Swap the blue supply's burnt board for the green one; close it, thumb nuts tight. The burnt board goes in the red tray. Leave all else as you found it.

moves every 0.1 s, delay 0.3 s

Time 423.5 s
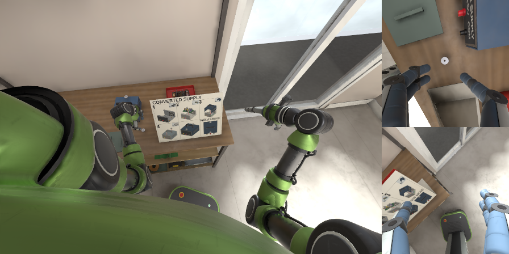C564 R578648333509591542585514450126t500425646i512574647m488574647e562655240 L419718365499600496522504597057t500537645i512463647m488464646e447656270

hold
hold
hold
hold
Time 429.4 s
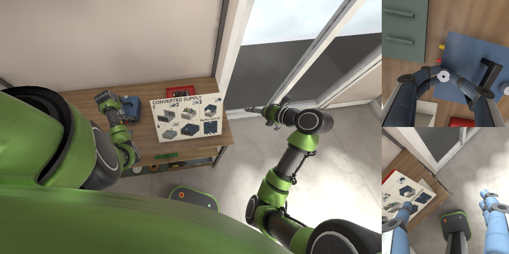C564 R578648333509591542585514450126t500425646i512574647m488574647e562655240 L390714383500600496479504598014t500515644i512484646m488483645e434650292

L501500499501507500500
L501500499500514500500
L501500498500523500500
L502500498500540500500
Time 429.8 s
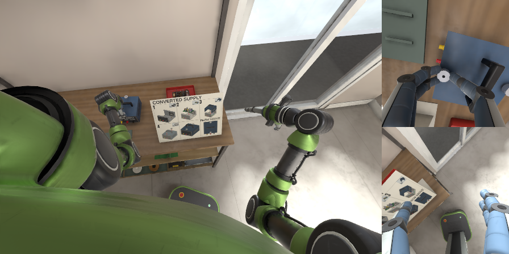C564 R578648333509591542585514450126t500425646i512574647m488574647e562655240 L390715383500600497481503598014t500515644i512484646m488484645e434650292

L502500498500557500500
L503500498500568500500
L503500497500574500500
L502500497499576500500
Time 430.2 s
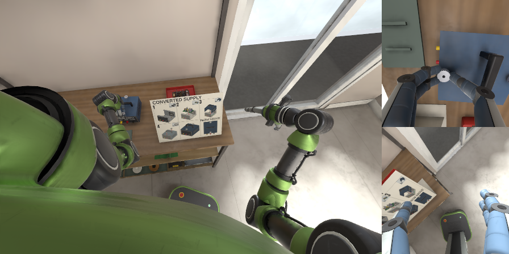C564 R578648333509591542585514450126t500425646i512574647m488574647e562655240 L390715383499600496512504599014t500515644i512484646m488484645e431648294

L502500497499576500500
L502500497499576500500
L501500496499576501500
L500499496499577501500
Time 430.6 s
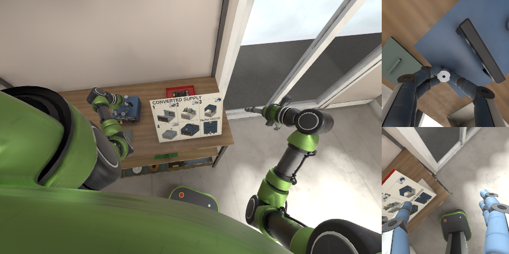C564 R578648333509591542585514450126t500425646i512574647m488574647e562655240 L390715383494600498581506559014t500515644i512484646m488484645e424642303

L500499496499576501500
L499499496498576500500
L499500497498576500500
L499499497498576500500
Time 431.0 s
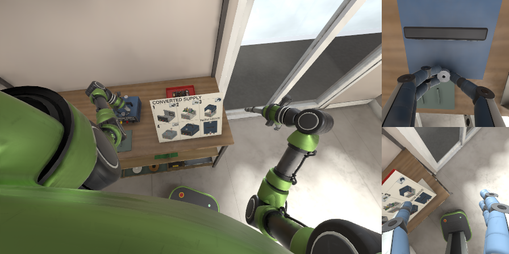C564 R578648333509591542585515450126t500425646i512574647m488574647e562655240 L390715382492600503597508477014t500515644i512484646m488484645e420634314

L498499498499577501500
L498499498499577501500
L498499499499577502500
L498499499499576502500
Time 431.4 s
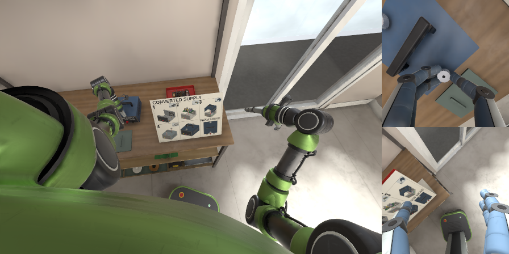C564 R578648333509591542585514450126t500425646i512574647m488574647e562655240 L390715382496600507555508417014t500515644i512484646m488484645e420629320

L498499500499576502500
L499500500499576502500
L499500500500577502500
L500499501500577502500
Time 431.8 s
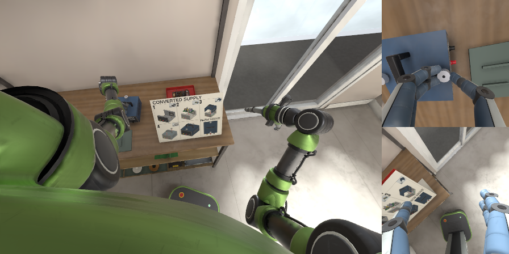C564 R578648333509591542585514450126t500425646i512574647m488574647e562655240 L390715382503600508473509404014t500515644i512484646m488484645e426633318

L500499501501577502500
L501499501501577502500
L501499501502576502500
L502499501502574502500
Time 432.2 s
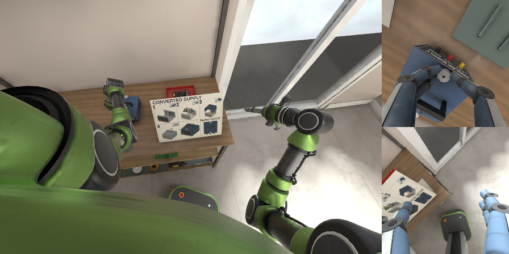C564 R578648333509591542585514450126t500425646i512574647m488574647e562655240 L389715382509600502406509468014t500516644i512484646m488485645e433643306

L502499500502571501500
L501499500502553501500i500509497m500505499
L500499500502531501500
hold
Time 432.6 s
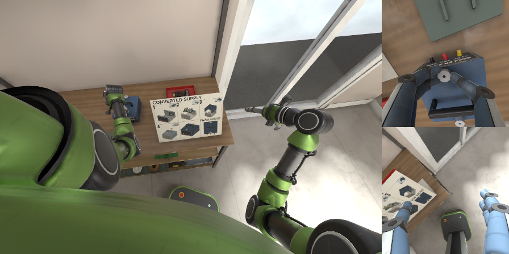C564 R578648333509591541585514450126t500425646i512574647m488574647e562655240 L390715383507600495414509550014t500516644i512485646m488485645e435648297

hold
hold
hold
L501498498500495500500t500494498i500505498m500504499
